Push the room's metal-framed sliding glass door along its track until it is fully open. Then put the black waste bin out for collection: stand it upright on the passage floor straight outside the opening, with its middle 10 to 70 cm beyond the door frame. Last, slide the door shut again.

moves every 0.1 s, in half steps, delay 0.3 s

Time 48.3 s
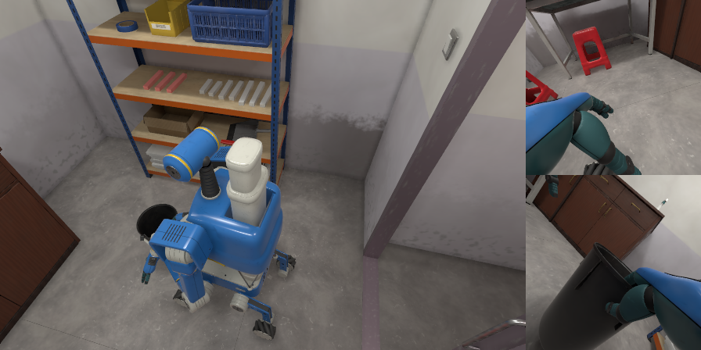C547 R380859487463593503407463508000t516549621i521564624m505563625e502810495 L357843412461590518511485598096t515512623i521394624m504394625e428816366

B516524423
B516524422
B516524421
B517525418
B517526417
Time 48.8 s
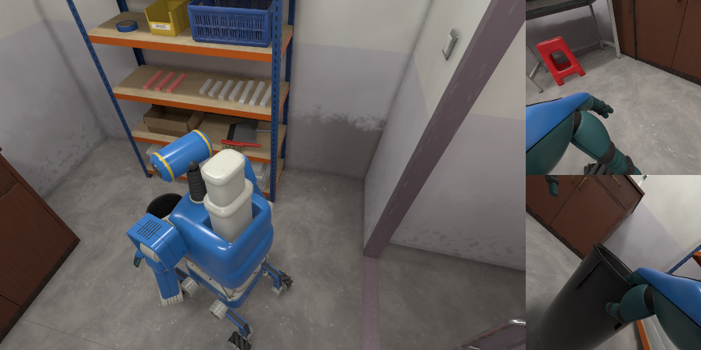C547 R387859500466593513413463533000t516549621i521564624m505563625e506810474 L344843435467590528538485591096t515512623i521394624m504394625e400816371

B517526416
B517526414
Rm500488494 B518526414
B518527413
B518527413
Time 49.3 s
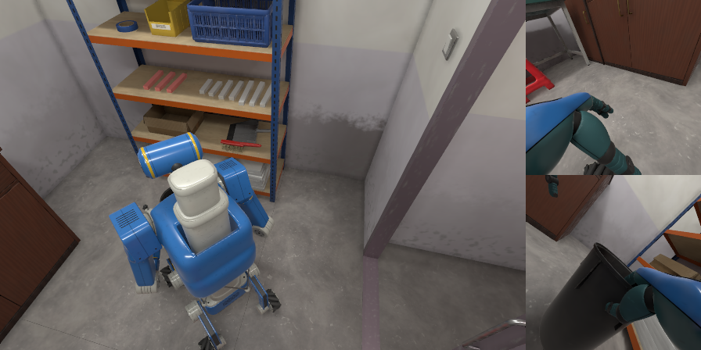C547 R401859513472593524429463561000t516549621i521564624m505563625e503810446 L337843466479590538566485573096t515512623i521394624m504394625e366816389

B518527412
B518527412
B518527411
B518527413
Rt503520490i499495499 B518527412
